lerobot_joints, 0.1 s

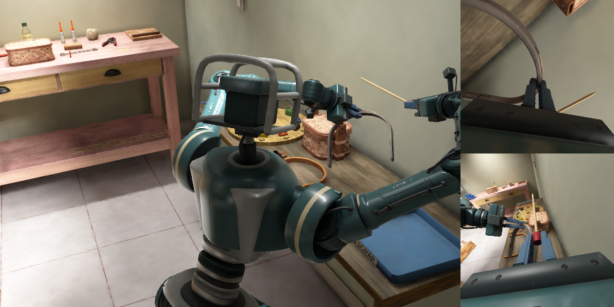R joints 134 45 -126 82 1 46 -67, 567 -125 334, 34 89 -31, 94 -35 0, 16. L joints 116 33 -94 109 -120 65 18, 560 50 258, 83 -24 -51, 56 48 68, 8. Torso joints 247. Base. Camera -693 -760 876, 58 67 -46, 74 -67 -4
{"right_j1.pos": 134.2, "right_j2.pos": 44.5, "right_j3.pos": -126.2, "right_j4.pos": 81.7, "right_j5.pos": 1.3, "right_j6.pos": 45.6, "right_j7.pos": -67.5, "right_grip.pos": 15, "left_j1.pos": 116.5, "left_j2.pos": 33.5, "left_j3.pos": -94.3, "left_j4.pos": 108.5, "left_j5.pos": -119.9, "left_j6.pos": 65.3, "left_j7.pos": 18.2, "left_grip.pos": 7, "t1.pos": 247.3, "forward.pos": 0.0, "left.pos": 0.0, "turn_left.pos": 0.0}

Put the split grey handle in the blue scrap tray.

{"right_j1.pos": 134.1, "right_j2.pos": 44.5, "right_j3.pos": -126.2, "right_j4.pos": 81.7, "right_j5.pos": 1.3, "right_j6.pos": 45.6, "right_j7.pos": -67.5, "right_grip.pos": 0, "left_j1.pos": 115.5, "left_j2.pos": 25.8, "left_j3.pos": -93.0, "left_j4.pos": 107.4, "left_j5.pos": -116.3, "left_j6.pos": 72.7, "left_j7.pos": 29.1, "left_grip.pos": 0, "t1.pos": 247.3, "forward.pos": -0.1, "left.pos": 0.2, "turn_left.pos": 0.0}
